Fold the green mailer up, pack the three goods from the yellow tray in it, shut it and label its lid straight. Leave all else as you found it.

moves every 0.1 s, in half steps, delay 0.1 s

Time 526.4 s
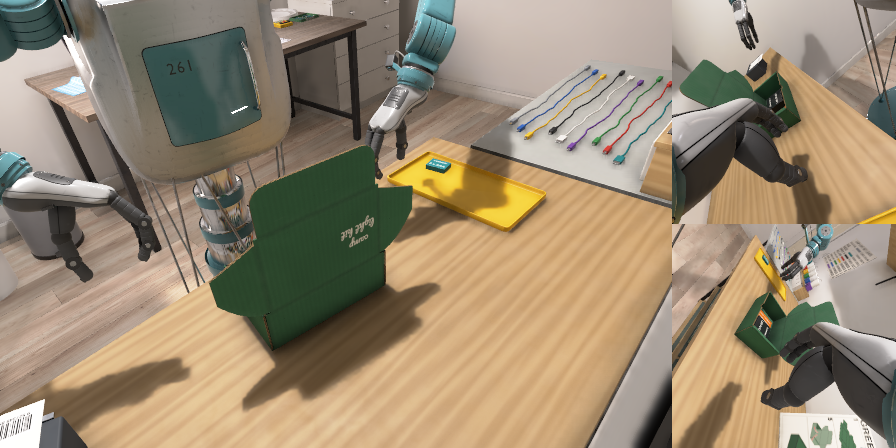C537 R419593359522593472592489537060t515509625i521584625m504584625e322541388 L520606440500600500566500575063t515492625i521415625m504413625e545534526

L579500602502490500500t500497500m500505500
L579500602502490500500t500496500i500503500m500501500
L581502602502488500500t500498500m500502500
L577508598502488500500t500498500
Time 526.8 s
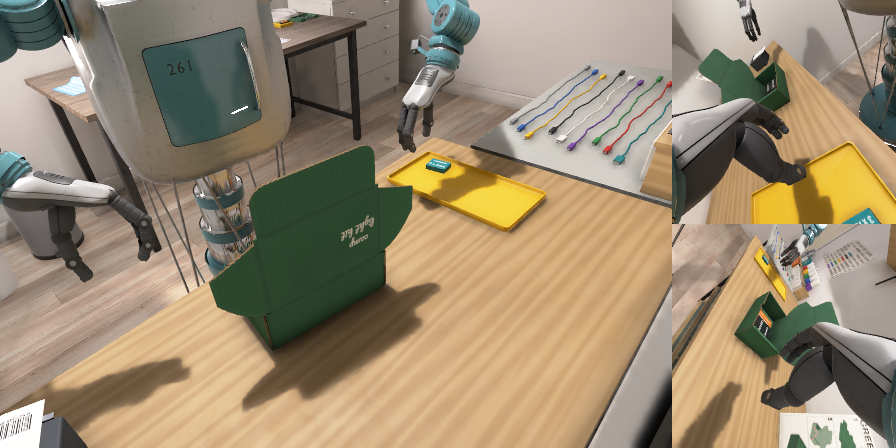C537 R419593359522593472592489537060t515509625i521584625m504584625e322541388 L537606462500600499561501580055t515488624i521419625m505417625e538534546

L559544577502492500500t500494500i500505500m500504500
L538576549502496500500t499500500i500501500m499500500
L520560524t500494500i500504500m500502500
L508522507500498498500t500501500i500499500
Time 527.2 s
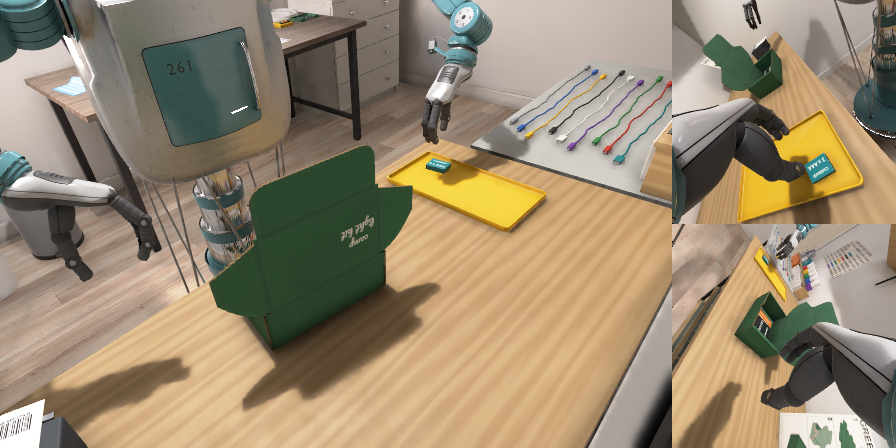C537 R419593359522593472592489537060t515509625i521584625m504584625e322541388 L548616476499600500556500583049t515485624i521422625m504419625e537535550

L500500500500498498500m500502500
Lt500502500
hold
L500504500t500497500i500503500m500503500
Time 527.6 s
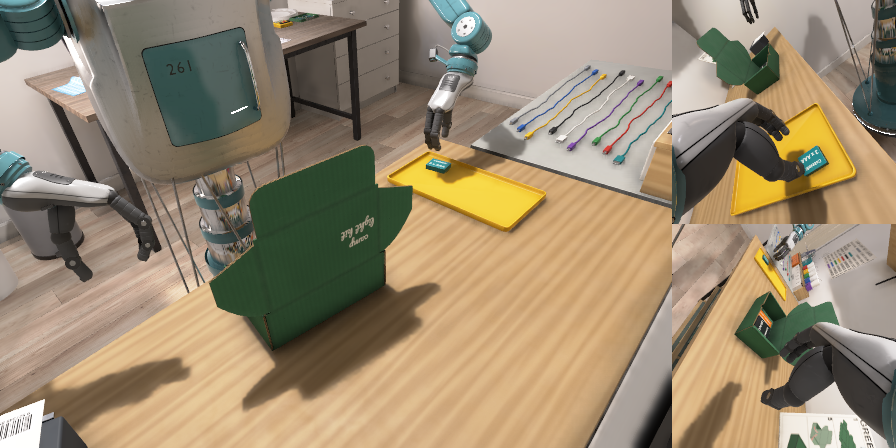C537 R419593359522593472592489537060t515509625i521584625m504584625e322541388 L548617476500600500556500583049t515485624i521422625m504421625e536535550

L500524502500504500500i500502500m500501500
L502544504500510500500t500492499i500505499m500503499
L502554504500512500500t500499500i500501500m500501500
L500554506500510500500t500494500i500504500m500503500
